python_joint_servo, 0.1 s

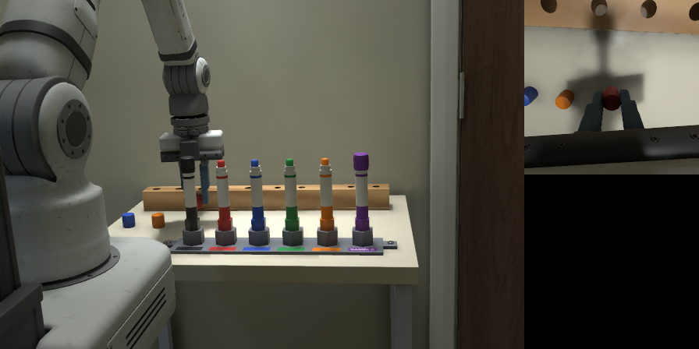R joints 7 32 118 0 30 -14, 518 -53 51, 0 0 -100, 13 -99 0, 21. Torso joints 536. Base. Camera -590 -374 353, 96 17 -23, 16 -99 -5
arm.servo_j([0.115, 0.554, 2.063, -0.005, 0.525, -0.239])
arm.gripper.move(0.021)
torso.move(0.536)
base.move(0.000, 0.000, 0.000)

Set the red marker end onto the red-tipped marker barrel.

arm.servo_j([0.152, 0.438, 2.110, -0.004, 0.592, -0.807])
arm.gripper.move(0.015)
